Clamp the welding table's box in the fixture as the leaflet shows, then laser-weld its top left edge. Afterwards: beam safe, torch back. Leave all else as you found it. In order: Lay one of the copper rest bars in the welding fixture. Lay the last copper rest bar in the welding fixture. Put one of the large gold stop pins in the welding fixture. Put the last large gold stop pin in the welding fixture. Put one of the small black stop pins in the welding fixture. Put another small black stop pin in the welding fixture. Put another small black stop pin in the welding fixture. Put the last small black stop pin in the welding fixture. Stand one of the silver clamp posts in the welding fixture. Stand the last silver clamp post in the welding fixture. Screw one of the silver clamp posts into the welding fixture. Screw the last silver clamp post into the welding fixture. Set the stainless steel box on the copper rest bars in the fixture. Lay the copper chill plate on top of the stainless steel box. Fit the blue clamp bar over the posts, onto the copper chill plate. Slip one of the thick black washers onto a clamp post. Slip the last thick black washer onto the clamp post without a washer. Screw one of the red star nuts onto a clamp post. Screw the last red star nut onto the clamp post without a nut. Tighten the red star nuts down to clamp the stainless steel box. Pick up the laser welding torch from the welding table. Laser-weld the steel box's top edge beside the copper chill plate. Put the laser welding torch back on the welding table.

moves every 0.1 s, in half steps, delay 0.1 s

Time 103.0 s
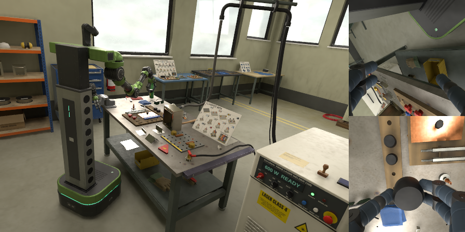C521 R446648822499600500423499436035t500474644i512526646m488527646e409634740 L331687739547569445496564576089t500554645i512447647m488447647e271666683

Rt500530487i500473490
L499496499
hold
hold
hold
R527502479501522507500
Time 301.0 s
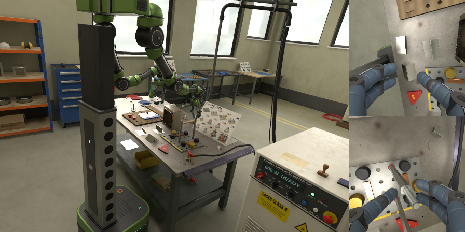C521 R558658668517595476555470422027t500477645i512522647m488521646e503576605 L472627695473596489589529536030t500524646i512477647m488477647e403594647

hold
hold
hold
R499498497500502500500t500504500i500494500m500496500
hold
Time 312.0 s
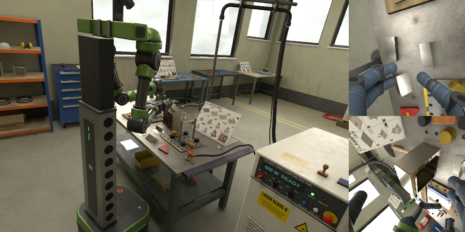C521 R505644663530552580441576473124t500429645i512570647m488570646e456627530 L472661695473596489589529536030t500524646i512477647m488477647e403627647

R498552499e500554500 L498552499e500554500
R498552499e500554500 L498552499e500554500
R498552499e500554500 L498552499e500554500
R498550499e500554500 L498548499e500554500
R498542499e500554500 L498542499e502552501
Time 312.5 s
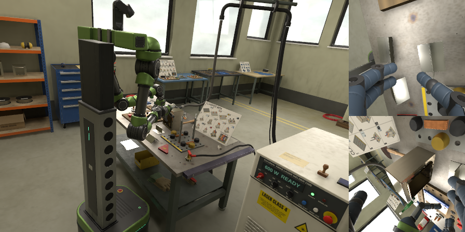C521 R505655663530552580441576473124t500429645i512570647m488570646e456639530 L472672695473596489589529536030t500524646i512477647m488477647e403639647

R498530499e500546500 L498530499e504544502
R498516499 L498518499
hold
hold
L499500497
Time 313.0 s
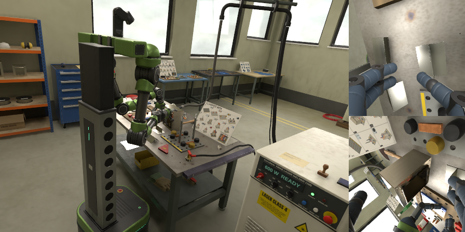C521 R505660664530552580441576473124t500429645i512570647m488570646e456644531 L472677695473596489589529536030t500524646i512477647m488477647e404644648

hold
hold
hold
R513488535499508506500 L456502492
R525478571495514513500 L416502483
R533466610486520522500 L382502474
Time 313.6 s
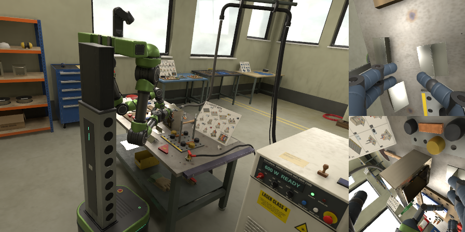C521 R507659668531553579438574475124t500429645i512570647m488570646e458646536 L467677694473596489589529536030t500524646i512477647m488477647e400646645

R530464628476518528500 L381498471
R523466641461516533500 L415498476500500500500
R517472644450514537500 L455498487
R513476646439512537500
R513480646433508534500
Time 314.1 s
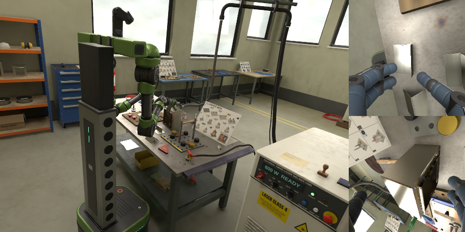C521 R512653696525578557420550467124t500429645i512570647m488570646e467646579 L451677690474596489589528536030t500524646i512477647m488477647e388648638

R513476644430504532500
R508470635432502529500
R502464617437496527500
R496468598444492524500
R493488567457490520500
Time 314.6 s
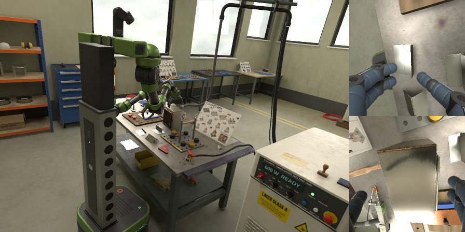C521 R513649723506599513413512452124t500429645i512570647m488570646e477619626 L451677690473596489589529536030t500524646i512477647m488477647e388648638

R494512540472492514500
R494522515
R498514504
R499504497500500500500
hold
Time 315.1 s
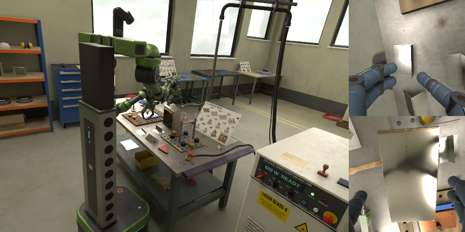C521 R512651728500600500415500448124t500429645i512570647m488570646e479607635 L451677690473596489589529536030t500524646i512477647m488477647e388648637

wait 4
R502500496 L502498496
hold
hold
hold
R491516495500502500500
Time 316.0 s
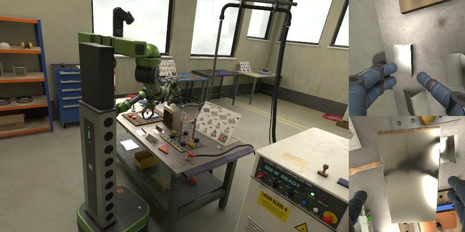C521 R513652728500600500415500448124t500429645i512570647m488570646e479607635 L451677690473596489589529536030t500524646i512477647m488477647e388648638

R485532494500504500500
R483546493
R489544494500504500500
R493544496
R496540498
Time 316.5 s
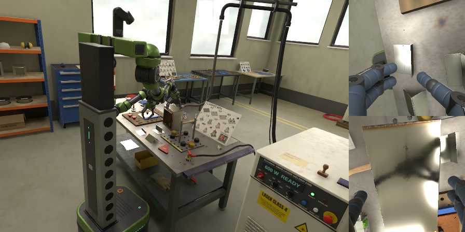C521 R510660728500600500413500450124t500429645i512570647m488570646e478608634 L451677690473596489589529536030t500524646i512477647m488477647e388648638

R499528497
hold
hold
hold
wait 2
Rt500504500i500496500m500496500
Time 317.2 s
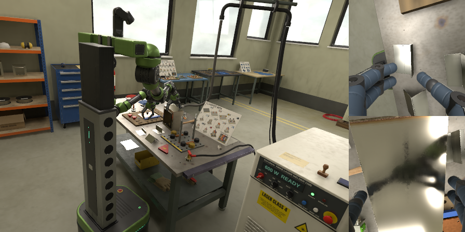C521 R510664728500600500413500450124t500429645i512570647m488570647e478608634 L451677690473596489589529536030t500524646i512477647m488477647e388648638

Rt500505500i500495500m500495500
Rt500505500m500495500
Rt500505500i500496500m500495500
Rt500505500i500496500m500495500
Rt500505500i500496500m500495500
Rt500505500i500496500m500495500
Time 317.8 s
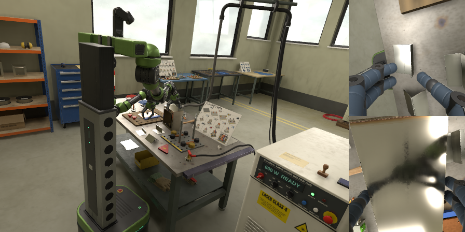C521 R510664728500600500413500450107t500438646i512562647m488561647e478608634 L451677690473596489589529536030t500524646i512477647m488477647e388648638

Rt500505500i500496500m500495500
Rt500499500i500496500m500495500
Rt500499500i500496500m500500501
Rt500507501m500495501
Rt500524500i500486501m500484501
R499498497t500537498i500475501m500473500
Rt500540496i500470500m500469499
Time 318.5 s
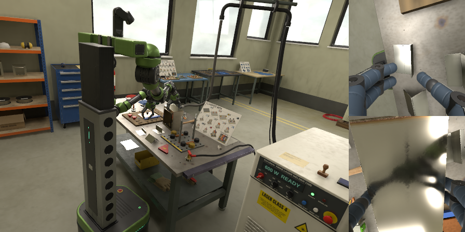C521 R511664728500600500413500450097t500443645i512557647m488557647e478608634 L451677690473596489589529536030t500524646i512477647m488477647e388648638

R497494496t500540495i500469499m500467498
R497472496
R497448496i500469499
R499422497t500539496
R501408498
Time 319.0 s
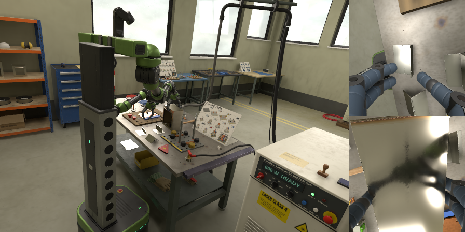C521 R510659728500600499413499450096t500444645i512557647m488557647e478609634 L451677690473596489589529536030t500524646i512477647m488477647e388648638

R501404489
R503416479500498500500
R510440453500496500500
R515470426500494500500
R519490403500492500500
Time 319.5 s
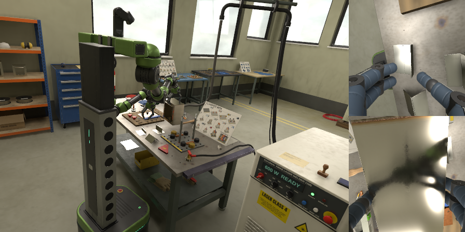C521 R511646722500600499414499449096t500444645i512557647m488557647e479612631 L451677690473596489589529536030t500524646i512477647m488477647e388648637

R521496395500492500500
R520496392500490500500
R520496392500490500500
R521496395500490500500
R518498400500492500500
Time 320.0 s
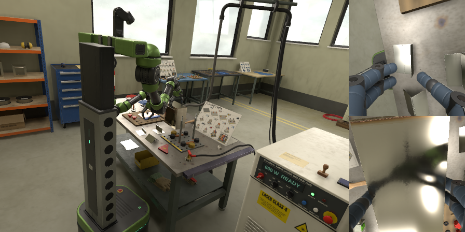C521 R516647700499600500418499443096t500444645i512557647m488557647e479628615 L451677690473596489589529536030t500524646i512477647m488477647e388648637

R514496428
hold
hold
hold
L498500499
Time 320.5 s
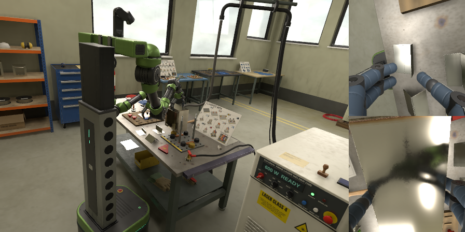C521 R518648692499600499419499441096t500444645i512557647m488557647e480632609 L451677690473596489589529536030t500524646i512477647m488477647e388648638

hold
R505490487
R520492468
R532496449
R541498442
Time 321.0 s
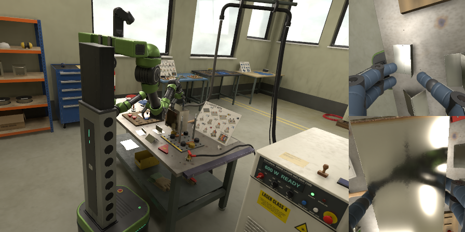C521 R520649688499600499419499441096t500444645i512557647m488557647e480634606 L451677690473596489589529536030t500524646i512477647m488477647e388648638

R543498439
R543498439501500498500
R540496440
R540496440
R539496441
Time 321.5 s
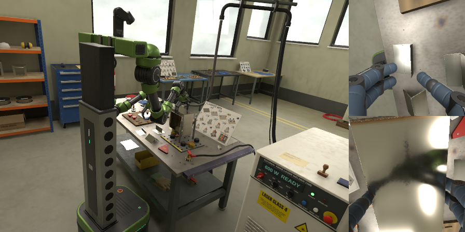C521 R530650676500600500419500441096t500444645i512557647m488557647e482638598 L451677690473596489589529536030t500524646i512477647m488477647e388648638

R538496443
R535498449
R529498456
R522498464
R516500467
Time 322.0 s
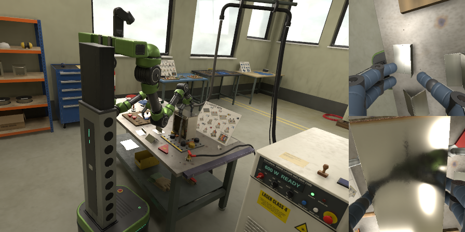C521 R537652666500600500419499441096t500444645i512557647m488557647e484640592 L452677690473596489589529536030t500524646i512477647m488477647e388648638

R514500471503500499500
R512500474
R509502480
R502504488
R500506496
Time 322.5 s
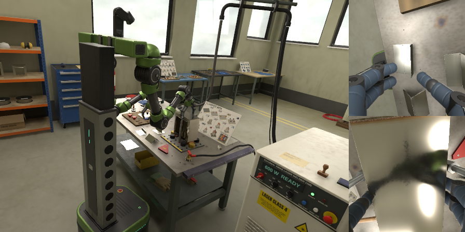C521 R540654661500600501419500441096t500444645i512557647m488557647e483641588 L452677690473596489589529536030t500524646i512477647m488477647e388648638

R498508499
R496510498
R496512498
R498508499
hold
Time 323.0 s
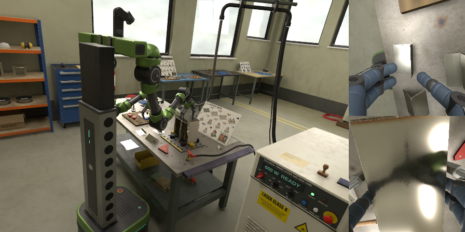C521 R540658661499600500419500441096t500444645i512557647m488557647e482642587 L451677690473596489589529536030t500524646i512477647m488477647e388648638

hold
hold
R496500498t500530499i500476501m500475500
Rt500510501i500492501m500492501
R496500498500500500500t500499500i500501500m500501500
Rt500498500i500502500m500502500
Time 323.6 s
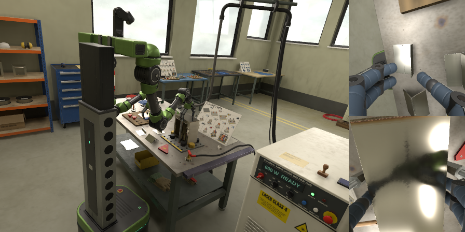C521 R540658661500600501419500441098t500443645i512558647m488558647e482642587 L451677690473596489589529536030t500524646i512477647m488477647e388648638

Rt500497500i500503500m500503500
Rt500497500i500504500m500504500
Rt500494500i500504500m500504500
R499500497t500496500i500502500m500502500
hold
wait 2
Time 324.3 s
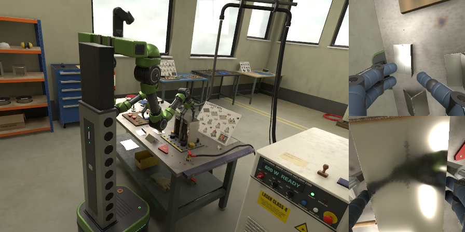C521 R540659661499600500419500441110t500436645i512563647m488563647e482642587 L451677690473596489589529536030t500524646i512477647m488477647e388648638

hold
R498494499
R498472499
R496450498
R486438492500510500500
R473440483500520500500
R455450462500536500500
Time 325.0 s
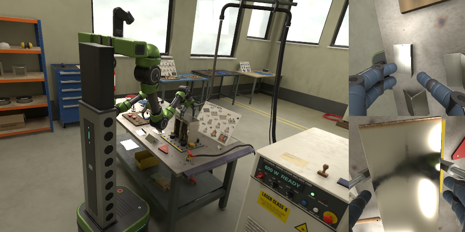C521 R538651661499600500418500443110t500436645i512563647m488563647e483641590 L451677690473596489589529536030t500524646i512477647m488477647e388648638

R445460442498548499500
R444470431498552499500
R454476434500548500500
R470486454500532500500
R486494476499518502500
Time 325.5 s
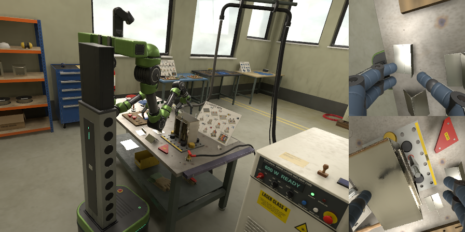C521 R529644649500600501404501472110t500436645i512563647m488563647e478643586 L451677690473596489589529536030t500524646i512477647m488477647e388648638

R495498493
hold
hold
hold
hold
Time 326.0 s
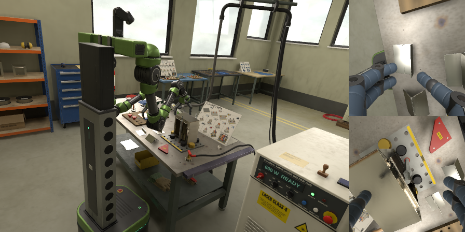C521 R528644648500600500403500477110t500436645i512563647m488563647e478643586 L451677690473596489589529536030t500524646i512477647m488477647e388648638

hold
R496498498
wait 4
R499490497e500492500 L498490499e502492501
R499474497e500476500 L498474499e502476501
R498454499e501458503 L498454499e504458502
R498438499e503446506 L499438497e505448503
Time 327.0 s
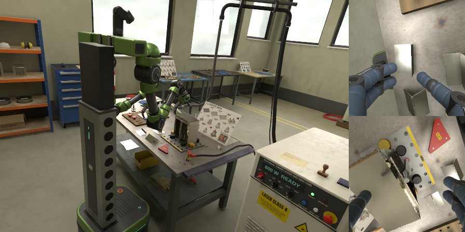C521 R527640648500600500403500477110t500436645i512563647m488563647e478640586 L451674690473596489589529536030t500524646i512477647m488477647e388645638

R498436499e503444506 L499434497e505446503
R499438497e503444504 L499438497e504446502
R499442497e501446503 L498442499e504446502
R499446497e500446500 L500446500e502446501
R498454499e497448496 L498454499e500446500
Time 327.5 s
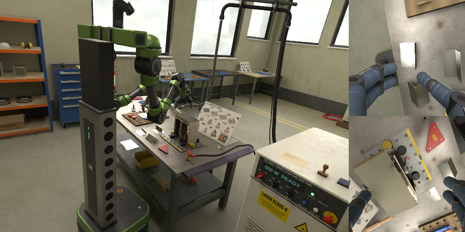C521 R527627648500600500403500477110t500436645i512563647m488563647e479629587 L451661690473596489589529536030t500524646i512477647m488477647e388634638

R498468499e495458493 L498468499e498456499
hold
hold
hold
hold
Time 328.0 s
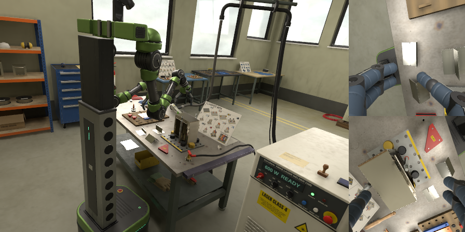C521 R527624648500600500403500477110t500436645i512563647m488563647e478623586 L451657690473596489589529536030t500524646i512477647m488477647e388628638

hold
L499498497 B501504500
B502511501
B504520501
B506528502
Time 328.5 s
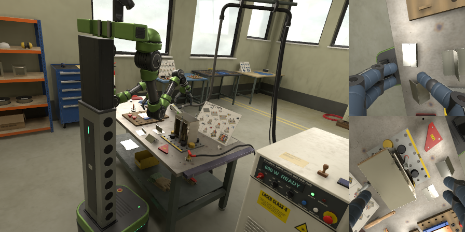C521 R526624650499600501403499476110t500436645i512563647m488563647e476623589 L449657692473596490589529536030t500524646i512477647m488477647e385628641

B508536502
B509543503
B510550503
B511555503
B512560503
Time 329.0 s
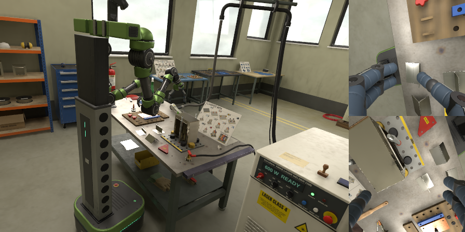C521 R510624671499600500403500475110t500436645i512563647m488563647e462623608 L434657712473596489588529537030t500524646i512477647m488477647e371628659

B513565504
B514569505
B514571505
B514573505
B515574504
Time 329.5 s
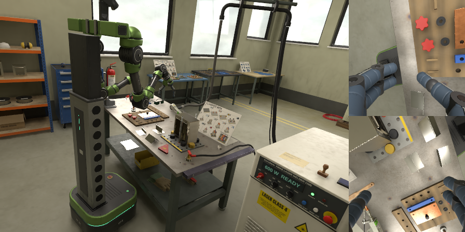C521 R487624701499600500403500474110t500436645i512563647m488563647e439623638 L410657741474596488588529538030t500524646i512477647m488477647e348628687

B515574504
B515572505
B514570505
B514568504
B513565504
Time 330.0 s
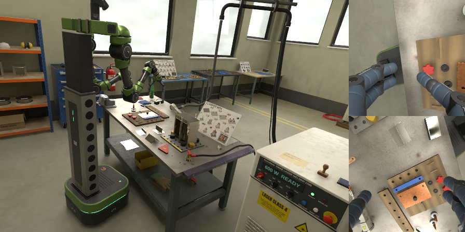C521 R462624732500600500404500472110t500436645i512563647m488563647e416623668 L384657771474596488587529540030t500524646i512477647m488477647e323628716

B512560504
B511554504
B510548503
B508541502
B507534502
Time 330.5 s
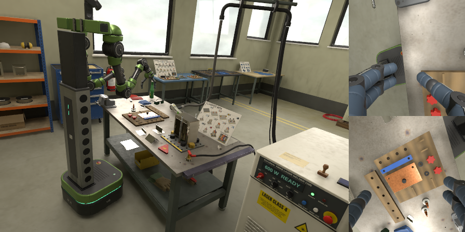C521 R443623755500600500404500471110t500436645i512563647m488563647e398623690 L365657792474596487587529541030t500524646i512477647m488477647e305628736

B505527502
B504519501
B502511500
hold
hold
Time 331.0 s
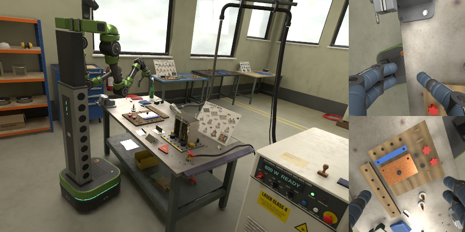C521 R437623762500600500404500471110t500436645i512563647m488563647e392623697 L359657799474596487587529541030t500524646i512477647m488477647e299628743

hold
hold
hold
hold
R501532510500520500500t500508500i500493500m500493500
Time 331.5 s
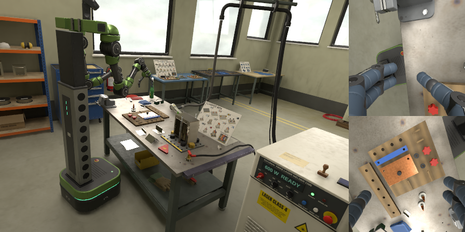C521 R437624761500600500404500471110t500436645i512563647m488563647e392623697 L359657799474596488587529541030t500524646i512477647m488477647e299628743

R509568520499540502500t500513500i500488500m500488500
R514608530499564502500t500513500i500488500m500489500
R518630535500578500500t500512500i500488500m500489500
R519644538499586497500t500513500i500488500m500488500
R519650541498590496500t500512500i500488500m500488500
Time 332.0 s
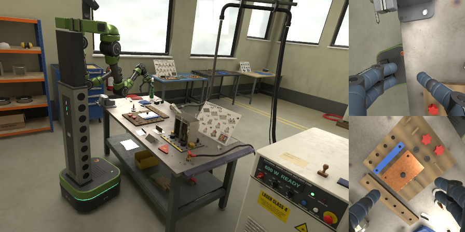C521 R440645767498600500401498514075t500454645i512546647m488547647e391623698 L359657799474596488587529541030t500524646i512477647m488477647e299628743

R521650539498590496500t500512500i500488500m500488500
R522648537499590497500t500512500i500488500m500488500
R521642530501582498500t500512500i500488500m500488500
R520632524501572498500t500505500i500489500m500489500
R513612513501550498500t500505500i500495500m500495500
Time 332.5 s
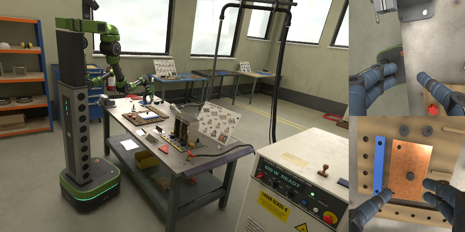C521 R445676775499600499427500569041t500471645i512529647m488529647e397618709 L359657799474596488587529541030t500524646i512477647m488477647e299628743

R506590506503528499500t500501500i500499500m500499500
R501556498503512499500t500508498i500496499m500495499
R499528497t500501500i500499500m500499500
Rt500506499i500494499m500494499
Rt500498501i500500501m500500501
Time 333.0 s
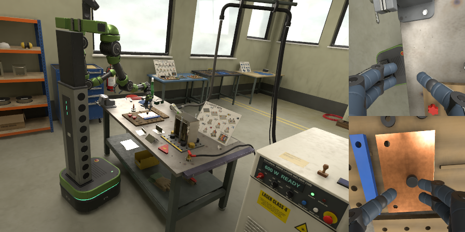C521 R446688776500600500437500577032t500476645i512524646m488525646e399615713 L359657799474596488587529541030t500524646i512477647m488477647e299628743

Ri500501500m500501500
Rm500502500
R496514502i500501500
R490542508500504500500
R487566509
R490572508
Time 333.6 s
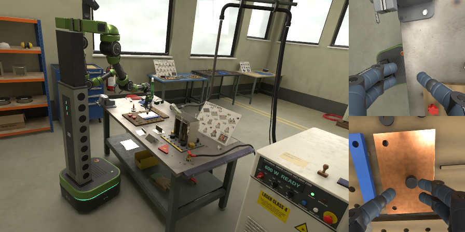C521 R445692777500600500437500578034t500474645i512525647m488525646e400613716 L359657799474596488587529541030t500524646i512477647m488477647e299628743

R493558503
R497532501
hold
hold
hold
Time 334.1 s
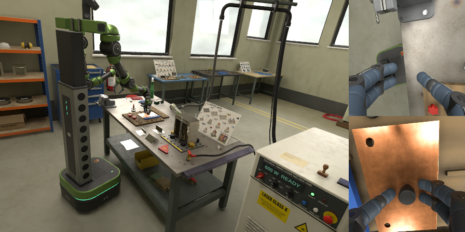C521 R444701778500600500438500579034t500474645i512525646m488525646e401610720 L359657799474596488587529541030t500524646i512477647m488477647e299628743

hold
Rt500504500i500496500m500496500
Rt500505500i500495500
Rm500496500
Rt500505500i500495500m500496500
Rt500505500i500496500m500496500
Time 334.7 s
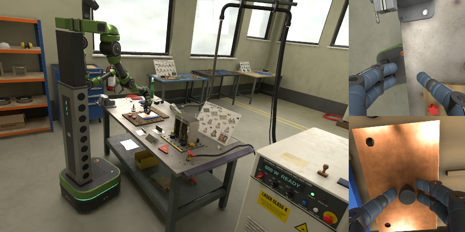C521 R444701778500600500438500579027t500477645i512521646m488521646e401610720 L359657799474596488587529541030t500524646i512477647m488477647e299628743

Ri500496500m500496500
Rt500505500i500496500m500496500
Rt500505500i500496500m500496500
Ri500495500m500496500
Rt500499500i500501500m500496500
